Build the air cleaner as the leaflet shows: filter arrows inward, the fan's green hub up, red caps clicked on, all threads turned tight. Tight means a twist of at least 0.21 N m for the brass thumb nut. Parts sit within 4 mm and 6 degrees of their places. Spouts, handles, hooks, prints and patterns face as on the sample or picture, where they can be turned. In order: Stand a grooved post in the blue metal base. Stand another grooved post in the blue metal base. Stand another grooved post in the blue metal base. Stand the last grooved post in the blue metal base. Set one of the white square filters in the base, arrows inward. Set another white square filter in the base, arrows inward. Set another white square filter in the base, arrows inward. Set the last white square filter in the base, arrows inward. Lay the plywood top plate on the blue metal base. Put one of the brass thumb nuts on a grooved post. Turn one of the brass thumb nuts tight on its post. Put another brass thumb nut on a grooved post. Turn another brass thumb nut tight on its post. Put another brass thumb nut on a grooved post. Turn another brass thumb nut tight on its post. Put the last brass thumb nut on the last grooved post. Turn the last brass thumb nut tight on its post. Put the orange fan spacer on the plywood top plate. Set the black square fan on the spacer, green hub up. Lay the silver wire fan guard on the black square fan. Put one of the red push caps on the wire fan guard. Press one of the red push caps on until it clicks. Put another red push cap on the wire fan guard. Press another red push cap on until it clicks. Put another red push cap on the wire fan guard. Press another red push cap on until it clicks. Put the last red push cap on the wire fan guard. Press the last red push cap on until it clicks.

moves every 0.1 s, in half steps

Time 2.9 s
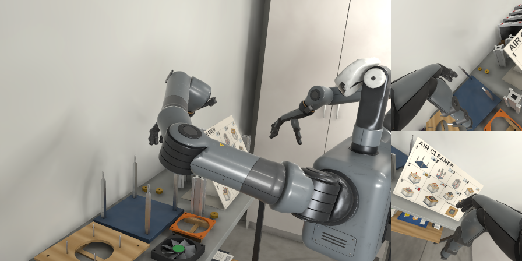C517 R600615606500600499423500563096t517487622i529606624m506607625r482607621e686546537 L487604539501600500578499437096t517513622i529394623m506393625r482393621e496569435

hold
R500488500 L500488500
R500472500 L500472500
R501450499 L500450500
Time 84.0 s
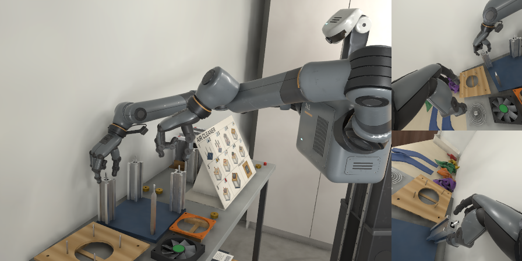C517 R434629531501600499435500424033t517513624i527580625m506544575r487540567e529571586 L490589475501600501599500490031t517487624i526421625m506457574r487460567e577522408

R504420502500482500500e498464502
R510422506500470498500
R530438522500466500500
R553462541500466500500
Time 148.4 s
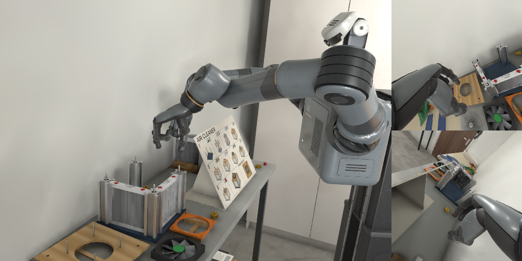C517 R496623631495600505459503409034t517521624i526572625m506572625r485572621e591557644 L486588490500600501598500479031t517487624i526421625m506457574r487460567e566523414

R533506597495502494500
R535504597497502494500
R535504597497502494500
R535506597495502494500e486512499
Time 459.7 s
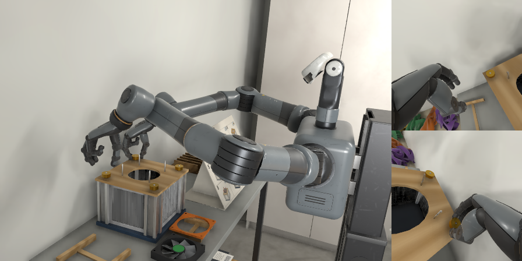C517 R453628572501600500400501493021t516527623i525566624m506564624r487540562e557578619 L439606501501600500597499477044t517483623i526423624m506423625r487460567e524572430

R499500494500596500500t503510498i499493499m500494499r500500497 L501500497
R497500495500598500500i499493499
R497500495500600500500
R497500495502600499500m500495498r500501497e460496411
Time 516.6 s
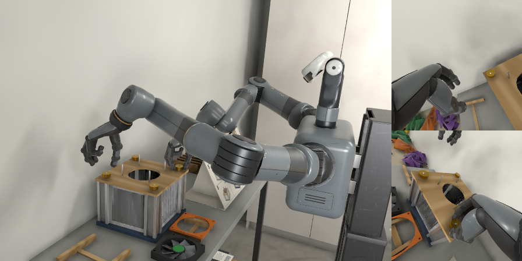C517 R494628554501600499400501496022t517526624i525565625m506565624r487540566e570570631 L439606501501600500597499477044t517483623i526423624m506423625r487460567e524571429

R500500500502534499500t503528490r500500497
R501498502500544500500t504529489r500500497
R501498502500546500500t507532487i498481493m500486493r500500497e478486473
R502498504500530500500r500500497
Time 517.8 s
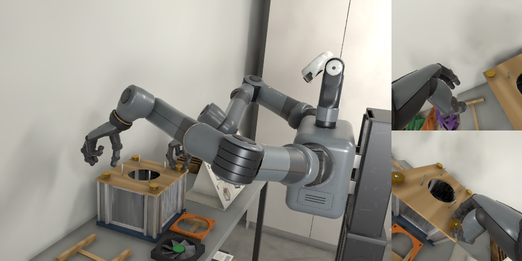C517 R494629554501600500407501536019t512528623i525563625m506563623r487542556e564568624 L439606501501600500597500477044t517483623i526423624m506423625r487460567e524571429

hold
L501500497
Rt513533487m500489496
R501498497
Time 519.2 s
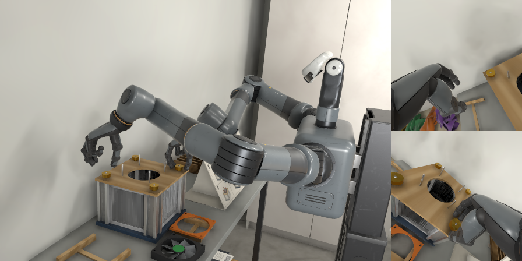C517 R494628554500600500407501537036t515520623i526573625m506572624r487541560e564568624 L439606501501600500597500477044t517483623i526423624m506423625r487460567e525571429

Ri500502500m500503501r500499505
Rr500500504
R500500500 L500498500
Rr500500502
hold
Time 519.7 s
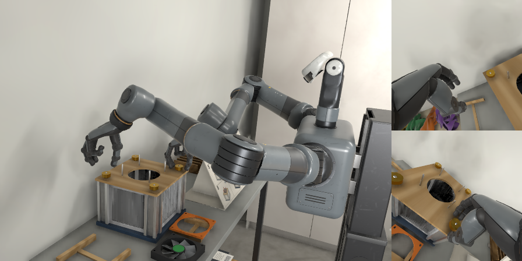C517 R494628554500600500407501537040t517518623i526575625m506575625r487540566e564568624 L439606501501600500597500477044t517483623i526423624m506423625r487460567e525571429

hold
R500480500t500501500 L495500485
R500456500500498500500 L486500467
R497440495500486500500 L478500444
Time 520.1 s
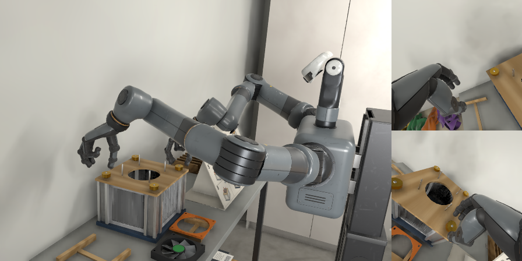C517 R494622554500600500407501536040t517519623i526575625m506575625r487540567e565566624 L437606497501600500597499477044t517483623i526423624m506423625r487460567e525572428

R496440486500474500500 L474500431
R486460465500466500500e500484491 L474498426
R474482446500462500500 L475500432
R469496430500462500500 L478500444
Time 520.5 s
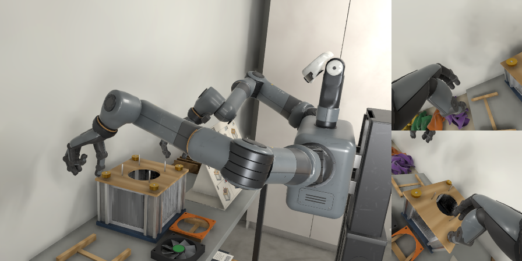C517 R491615547501600500401501514040t517519623i526575625m506575625r487540567e565564622 L432606483501600501597500477044t517483623i526423624m506423625r487460567e529572425

R467500427500462500500 L484502461
R468500433500464500500
R473500438498464501500 L499498498
R475500443498462501500
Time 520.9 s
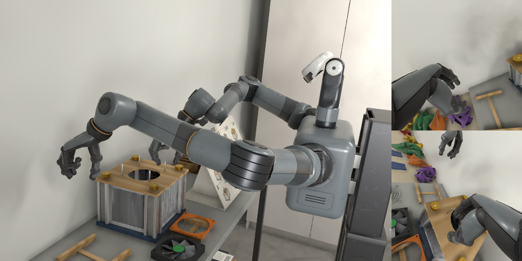C517 R484615530501600500402501482040t517519623i526575625m506575625r487540567e557566614 L430606478501600501597500477044t517483623i526423624m506423625r487460567e529572424

R474502446498462501500e478510468
R474506446499464503500 Le501492502
R476508445501464502500
R478510449500464500500
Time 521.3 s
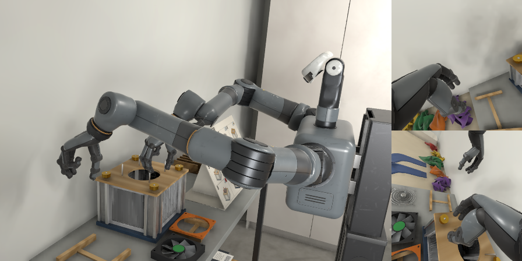C517 R479616520501600501409501458040t517519623i526575625m506575625r487540567e552569606 L430606478501600500597500477044t517483623i526423624m506423625r487460567e530571424

R481512456498468501500
R487520473498480501500
R494526487498492501500
R499520498
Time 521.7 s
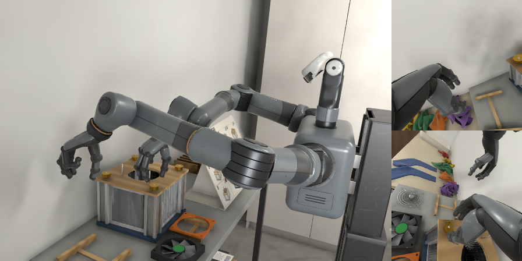C517 R475621513501600500417501444040t517519623i526575625m506575625r487540567e549574601 L430606478501600501597500477044t517483623i526423624m506423625r487460567e530571424

hold
R501500502500500500500
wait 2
R502500499
hold
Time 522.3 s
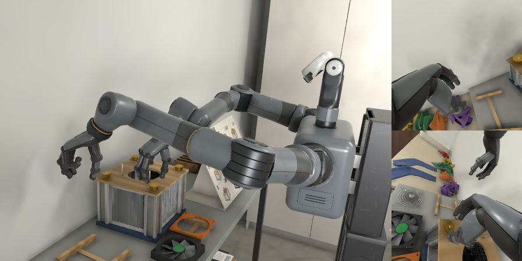C517 R476621513501600500417501444040t517519623i526575625m506575625r487540567e549574601 L430606478501600501597500477044t517483623i526423624m506423625r487460567e530571424

L503500501
hold
hold
hold
R500510500 L501498502
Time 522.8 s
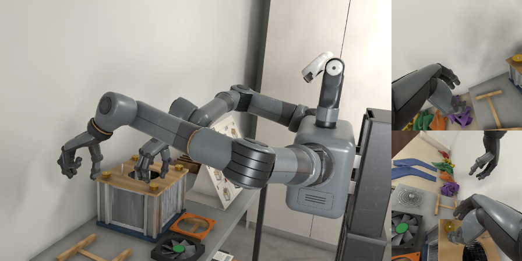C517 R476621513501600500417501444040t517519623i526575625m506575625r487540567e549574601 L430606478501600501597500477044t517483623i526423624m506423625r487460567e530571424

R500520500
R501526502
R501524502 L500500500
R500520500
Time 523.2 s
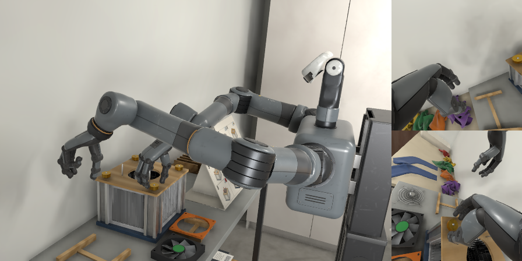C517 R476626513501600500417501444040t517519623i526575625m506575625r487540567e548576601 L430606478501600501597500477044t517483623i526423624m506423625r487460567e530571424

R500514500
R500508500
hold
hold
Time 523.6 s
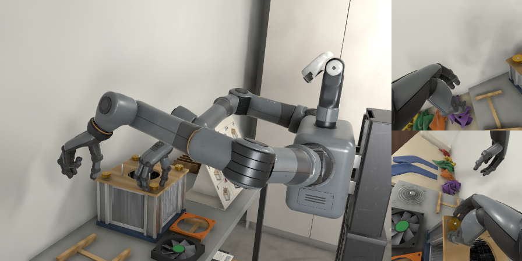C517 R476628513501600500417500444040t517519623i526575625m506575625r487540567e548577601 L430606478501600501597500477044t517483623i526423624m506423625r487460567e530571424

hold
Rt500504500i500495500m500495500
hold
R500500500500502500500t500504500i500495500m500495500
Rt500504500i499495500m500494500
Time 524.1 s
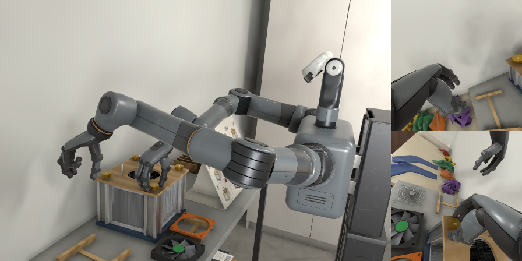C517 R476628513501600500417501445032t517522623i526570625m506570625r487540567e548577601 L430606478501600501597500477044t517483623i526423624m506423625r487460567e530571424

R502500499500502500500i500495500m500495500
Rt500503500i499495500m500494500
R501500502500502500500t500504500i499494500m500494500
Rt500504500i500499500m500494500e502490499
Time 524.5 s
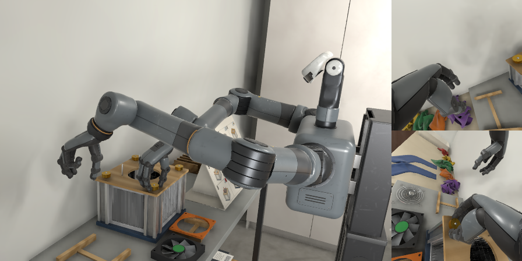C517 R476628513501600500416501446023t517525624i525566625m506564625r487540567e548577601 L430606478501600501597500477044t517483623i526423624m506423625r487460567e530571424

R501500502500502500500t500501500i500498499m500499499
R501500502500506500500t501512497i499492497m500494497r500500499
R500500500500518500500t502524492i499486495m500489494r500500497
R500500500500534500500
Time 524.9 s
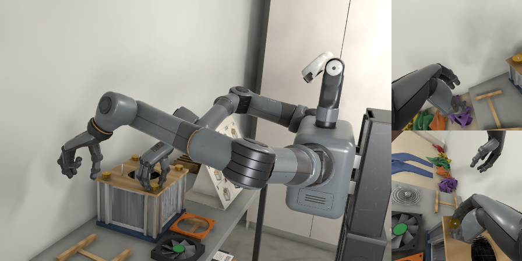C517 R476628513501600500413501451020t516527623i525565624m506563624r487540566e548576601 L430606478501600501597500477044t517483623i526423624m506423625r487460567e530571424

R500498500500544500500i499486496m500489495r500500497
R500498500501546502500t506526492i499485496m500487495r500500497
R500498500501530502500t508529489i499484495m500485493r500500497
Rt511533488i499484495m500483493r500500497
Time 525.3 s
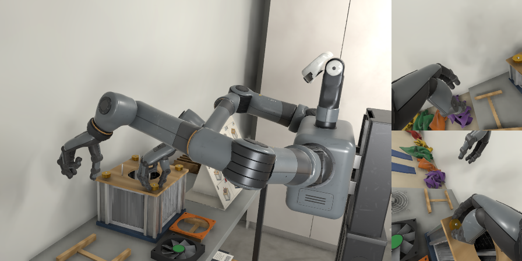C517 R476628513500600500402500478019t510527623i525562624m506563625r487540561e547574597 L430606478501600501597500477044t517483623i526423624m506423625r487460567e530571424

Rt513533487m500483492r500500497
hold
Rt510525492i499488496m500487494
Rt503509499i500496499m500495499r500500501
Rt500499500i500501500m500501500
Rt500499500m500501500
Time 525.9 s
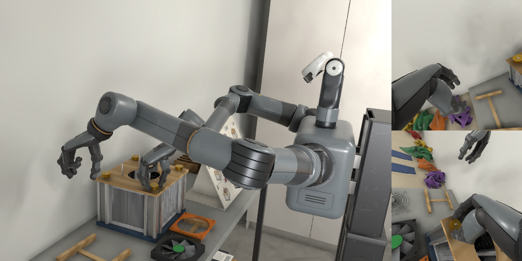C517 R476628513500600500402500478021t510526623i525563625m506564625r487540560e547574597 L430606478501600501597500477044t517483623i526423624m506423625r487460567e530571424

Rt500499500i500502500m500502500
R501500502t500498500i500502500m500502500
Rt501495500i501506500m500506500r500500501
Rt504492500i501511499m500510499r500500504
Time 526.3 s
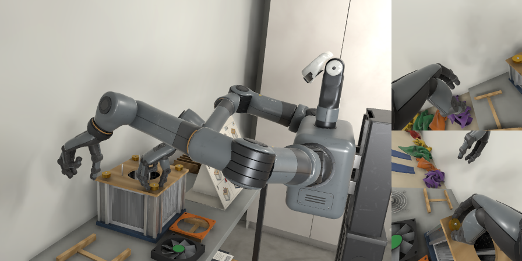C517 R476628513500600500402500479027t510523623i525567625m506567625r487540560e548574597 L430606478501600501597500477044t517483623i526423624m506423625r487460567e530571424

Rt505495500r500500505
Rt505497501i501505500m500505500r500500505 L502500499
Rt503500500
Rt502500500
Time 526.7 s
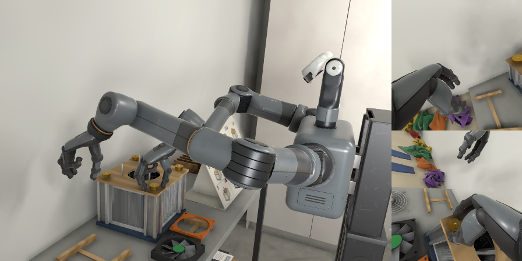C517 R476628513500600500402500479041t516518624i526576625m506575625r487540566e548574597 L430606478501600501597500477044t517483623i526423624m506423625r487460567e530571424

Rr500500501
Rt501500500
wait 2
R502478499
R502458499
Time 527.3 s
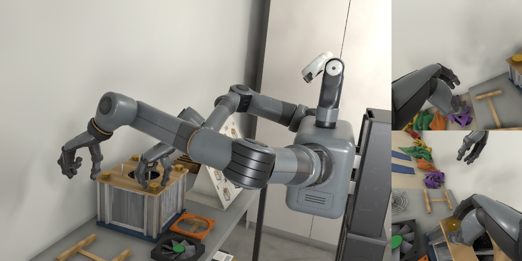C517 R476627513500600500402500479041t517518623i526575625m506575625r487540567e548573597 L430606478501600501597500477044t517483623i526423624m506423625r487460567e530571424

R501452502 L501498502
R501458502
R500476500
hold
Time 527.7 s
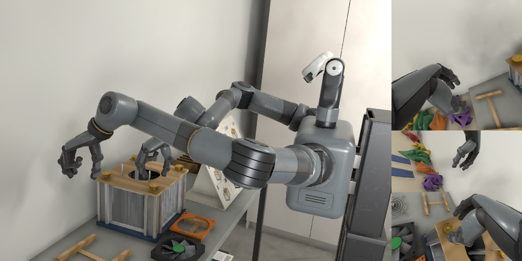C517 R476618513500600500402500479041t517518623i526575625m506575625r487540567e548570597 L430606478501600501597500477044t517483623i526423624m506423625r487460567e530571424

R500500500
hold
L500500500
Rt500494501i501509500m500503500r500500501
Rt499476500i503527496m500516499r500502515
Rt500459494i504541490m500536494r499526541
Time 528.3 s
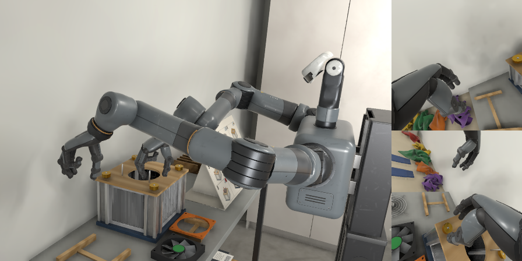C517 R476618513500600500402500479046t517515624i527580625m506577625r487540567e548570597 L430606478501600501597500477044t517483623i526423624m506423625r487460567e530571424

Rt500454484i505544482m500544488r495562545
Rt501466483i503530485m500538485r493587521
Ri502516490
Rt501494494m500511492
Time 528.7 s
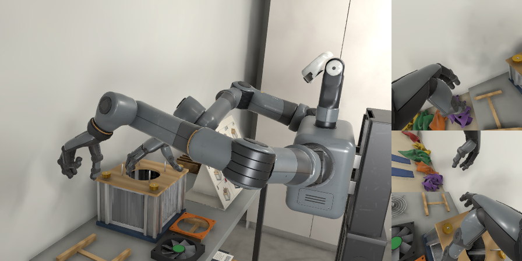C517 R476618513500600500402500479096t517467610i531627609m506624613r482610614e548570597 L430606478501600501597500477044t517483623i526423624m506423625r487460567e530571424

Rm500505496r499511494
R504500498500502500500t500502501i500496503m500497503r500499502
R514504487500504500500t500505503i499494505m500496504r500496504e500490491
R526512475500508500500i499494505m500495504
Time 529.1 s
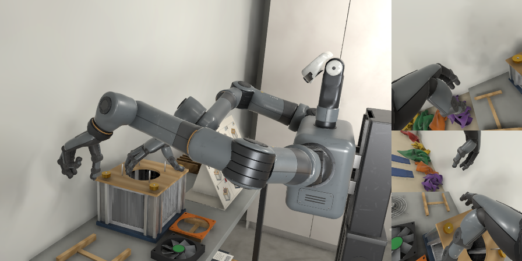C517 R477619512500600500402500480096t517465608i531627609m506627611r480627607e548569596 L430606478501600500597499477044t517483623i526423624m506423625r487460567e530571424

R543520460499514498500t500504505i499495504m500496504r500496504
R555526447499518498500t500502502i500499501m500499501
R564530439498520501500t499508505i500495503m500496502
R569532436498522501500t499501501i500499500m500499500e493494448
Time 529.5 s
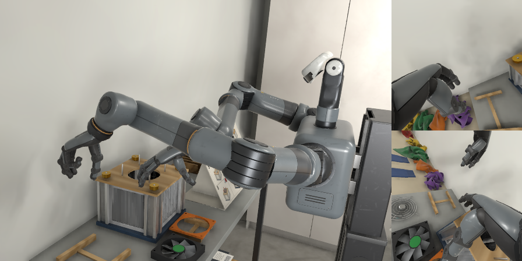C517 R488624501501600499400500493096t517470612i531622613m506624613r480624611e547569589 L430606478501600500597499477044t517483623i526423624m506423625r487460567e530571424

R569532436497524499500t500504503i500497502m500498501r500499500
R567530441497524499500t500497499i500501499m500500501
R563524479498526501500t500500499i500500501m500500501
R552520522498530501500t500497499i500502499
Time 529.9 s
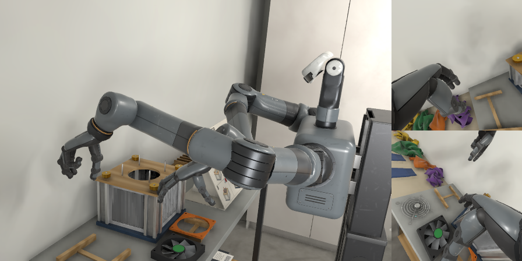C517 R501630490500600497400501509096t517472614i531621614m506623614r480623611e546569579 L430606478501600501597500477044t517483623i526423624m506423625r487460567e530571424

R533530560497528499500
R517546578497522499500e502508550
R507560581499518498500
R504566573500516500500
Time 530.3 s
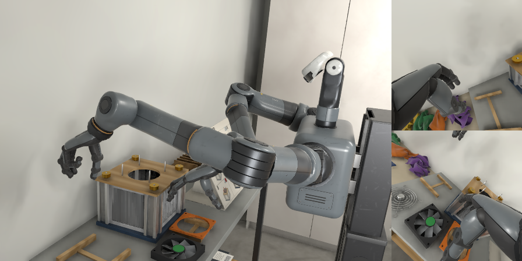C517 R508640505499600495404500529096t517470613i531622613m506623615r480623611e546571589 L430606479501600501597500477044t517483623i526423624m506423625r487460567e530571424

R503570572500514500500
R502570570500514500500
R502564565500514500500e506524541
R501558557500512500500e506522531
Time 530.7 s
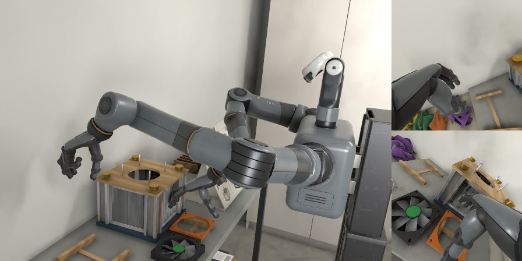C517 R508655520498600495408500540096t517470613i531622613m506623615r480623611e547578598 L430606478501600501597500477044t517483623i526423624m506423625r487460567e530571424

R501548535e502518514
R502536513
R501520502
hold
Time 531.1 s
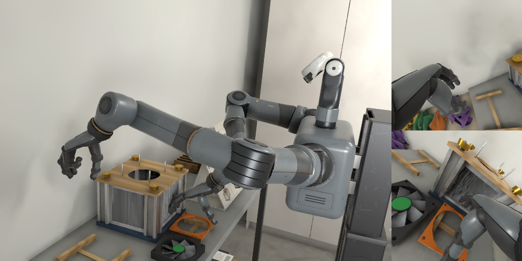C517 R508663525498600495409500542096t517470613i531622613m506623615r480623611e547581601 L430606478501600501597500477044t517483623i526423624m506423625r487460567e530571424

hold
hold
R502514499
R503530496
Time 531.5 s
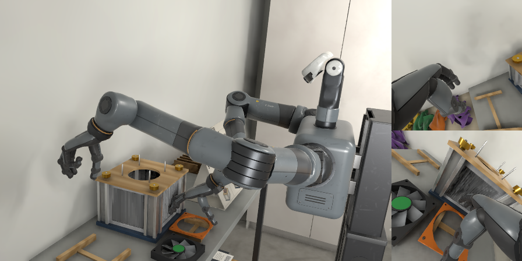C517 R508664525498600495409501542096t517470613i531622613m506623615r480623611e547582600 L430606478501600501597500477044t517483623i526423624m506423625r487460567e530571424

R502536499
R500530500
R502518499
hold
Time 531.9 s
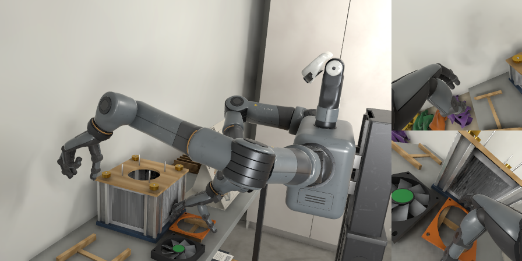C517 R509670525498600495409501542096t517470613i531622613m506623615r480623611e546586599 L430606478501600501597500477044t517483623i526423624m506423625r487460567e530571424

R500500500500502500500
hold
Rt500503501i500497502m500497502r500497502
Rt500510504i499491506m500491506r501492506
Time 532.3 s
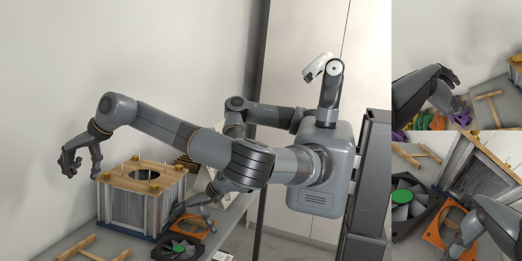C517 R509670525498600495410501543096t517470613i531622613m506622615r480622611e546586599 L430606478501600501597500477044t517483623i526423624m506423625r487460567e530571424

R501498502t500513506i499488508m500487508r501488508
Rt500510505i499488508m500489507r501489507
Rt500504502i499495503m500493503r501495503
Rt500492496i500497501m500499500r500498501
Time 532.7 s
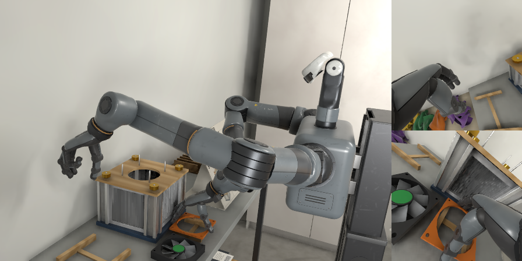C517 R508670525498600495410500543096t517479618i530614620m506613622r481613618e546585599 L430606478501600501597500477044t517483623i526423624m506423625r487460567e530571424

Rt500496498i500496501r500498501
Rt500501501i500495501m500499500
Rt500501501i500496501m500498500r500497501
Rt499500500i500497500
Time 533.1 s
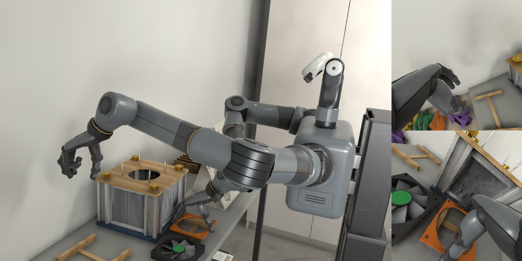C517 R508669525497600495410499543096t517476617i530611621m506612622r482611619e546585599 L430606478501600501597500477044t517483623i526423624m506423625r487460567e530571424

Rt500499499i500498500
Ri500499500
Rt500501500i500499499
R504504498i500499499
R505496497i500499499
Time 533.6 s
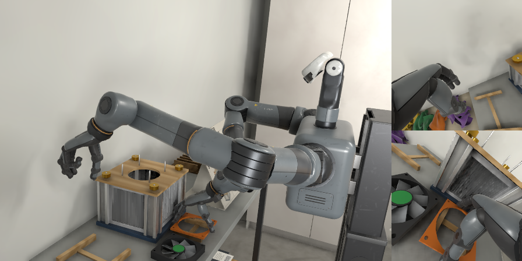C517 R508669525497600495410500543096t517475616i530610622m506611622r482610619e546585599 L430606478501600501597500477044t517483623i526423624m506423625r487460567e530571424

R505490497i500499499
R504484498t500503502i500496501m500496502e502486504
R502482499t500508503i500496501e502484504
Rm500496502
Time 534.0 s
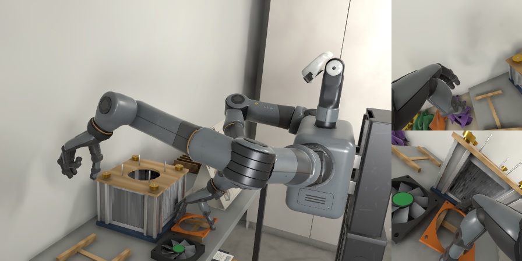C517 R509667524498600495410500543096t517477617i529606623m506609623r482610619e547583599 L430606478501600501597500477044t517483623i526423624m506423625r487460567e530571424

Rt500504501i500499500
R500500500t500506502m500498501
Rt500498500i501505498m500502500r500499501
Rt500503503i501507498
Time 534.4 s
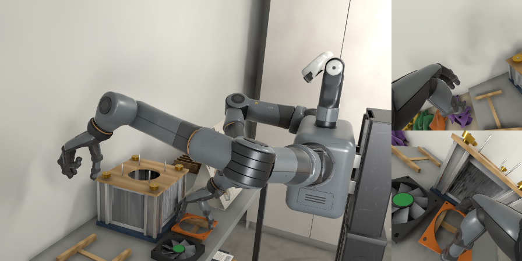C517 R509666524498600495410501543096t517485620i528600625m506606624r482609620e547583599 L430606478501600501597500477044t517483623i526423624m506423625r487460567e530571424

Ri501508497
Rt500501500i501508496m500502499r500501500
Rt500494496i501511494m500507496r499506496
R500498500501500502500t500487494i502515492m500511493r499510493
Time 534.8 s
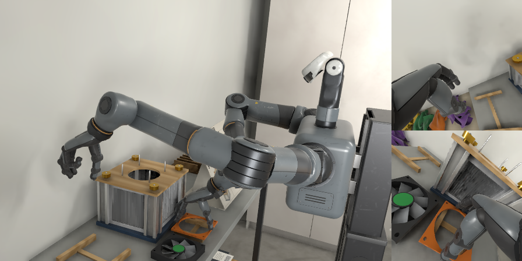C517 R509666524498600495410501543096t517484620i529606623m506610623r482610620e547583599 L430606478501600501597500477044t517483623i526423624m506423625r487460567e530571424

R499498498t500487494i502515490m500511492r499508494
R499498498502498504500i501510493m500508495r499508494
Ri501505495
R497500499503498501500
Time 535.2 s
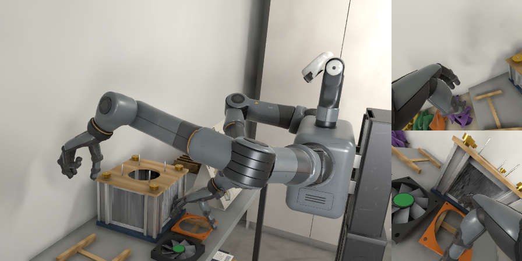C517 R509666524496600496409498542096t517472615i531620615m506622615r481621612e546583599 L430606478501600501597500477044t517483623i526423624m506423625r487460567e530571424

hold
R500498500
R502500499
R500504500
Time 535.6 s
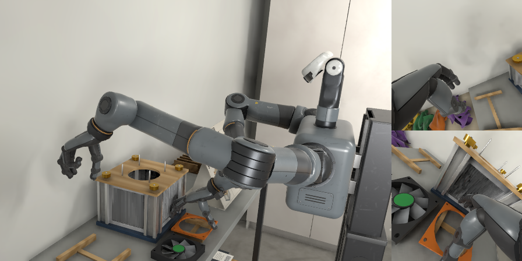C517 R509666524496600497409498541096t517471614i531621614m506622615r480622611e546583598 L430606478501600501597500477044t517483623i526423624m506423625r487460567e530571424

R501510502
R501512502
R500514500
R500514500
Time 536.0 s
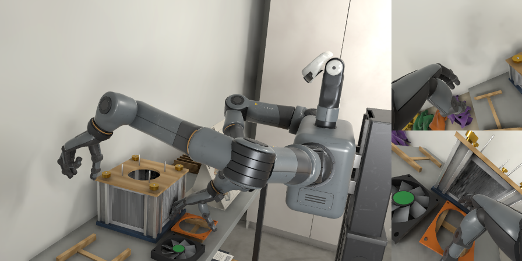C517 R509668524496600497409498541096t517471614i531621614m506622615r480622611e546584598 L430606478501600501597500477044t517483623i526423624m506423625r487460567e530571424

R500510500
R500506500
R500504500
hold
